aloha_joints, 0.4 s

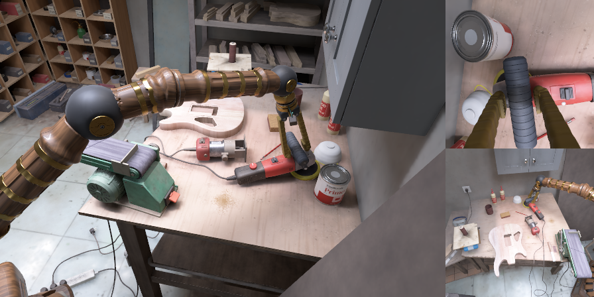R joints 4 50 51 -6 61 109, 1234 -121 141, 31 -12 -94, -88 34 -33, 53. Camera 501 -690 908, 43 62 -66, 83 -55 2
[0.075, 0.875, 0.885, -0.107, 1.057, 1.907, 0.38]

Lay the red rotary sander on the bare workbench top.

[0.075, 0.875, 0.882, -0.107, 1.060, 1.905, 0.53]
